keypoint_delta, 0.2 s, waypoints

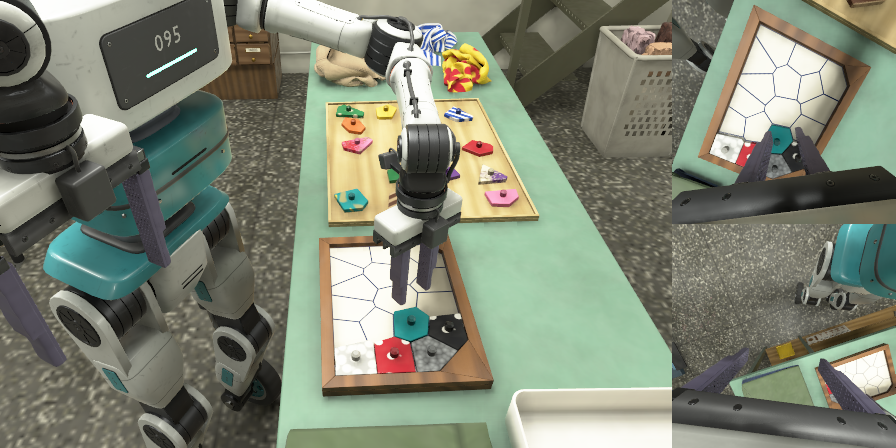R -229 377 347, 0 100 0, 46 0 89, 128. L 110 614 578, 0 100 0, 81 0 58, 42. Base. Camera 687, -1 64 77, 100 2 0

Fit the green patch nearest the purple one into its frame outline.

R501500500500500500500500500 L504495552503500503495500498 B500500500
